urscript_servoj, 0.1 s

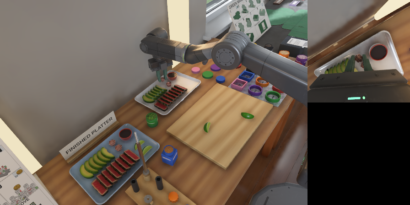R joints -2 84 6 0 89 30, 846 -42 37, 0 0 -100, -48 -88 0, 23. Torso joints 465. Base. Camera 245 641 693, 53 -52 -67, -77 -63 -12
servoj([-0.0305, 1.4725, 0.1117, -0.0027, 1.5573, 0.5255])
rq_move(202)
set_torso([0.465])
set_base([0.000, 0.000, 0.0000])

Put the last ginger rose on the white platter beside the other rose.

servoj([-0.0326, 1.4766, 0.1340, -0.0071, 1.5283, 0.5278])
rq_move(205)
set_base([0.000, 0.000, -0.0001])
